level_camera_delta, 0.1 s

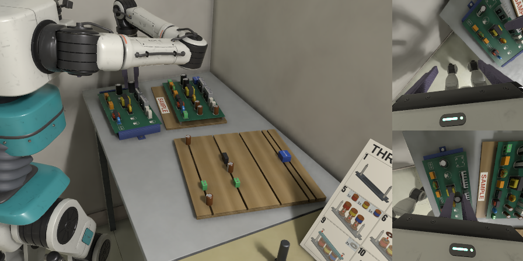R -213 535 1130, 1 100 -1, 100 -1 9, 23. L -433 467 1078, -1 100 0, 97 1 -23, 128. Base. Camera 643, 2 54 84, 100 -3 0

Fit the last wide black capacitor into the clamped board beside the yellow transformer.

R465509535501473501477 L500500500500500500500 B500500500
